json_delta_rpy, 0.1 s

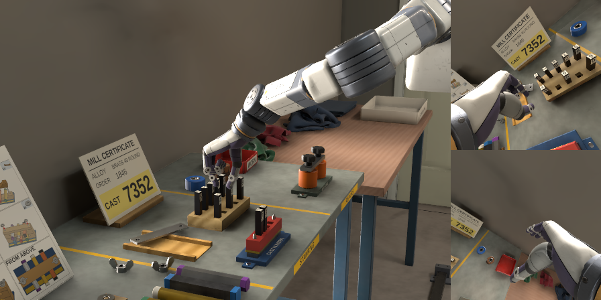R 625 9 1422, 0 0 -100, 100 0 0, 96, tips 15 -12 123, 21 106 124, 4 106 125, -13 107 122, -28 104 102. L 485 369 982, 1 1 -100, -100 -1 -1, 9, tips 15 -30 124, 15 -64 125, 7 -44 74, -10 -40 66, -21 -39 59. Camera -110 1696 1460, 39 -88 -27, -92 -40 0

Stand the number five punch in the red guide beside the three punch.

{"right": {"position": {"x": 0.0, "y": -0.1, "z": 0.0}}, "left": {"position": {"x": 20.6, "y": -9.1, "z": -1.7}, "rotation": {"roll": -0.2, "pitch": 0.0, "yaw": 0.0}}}
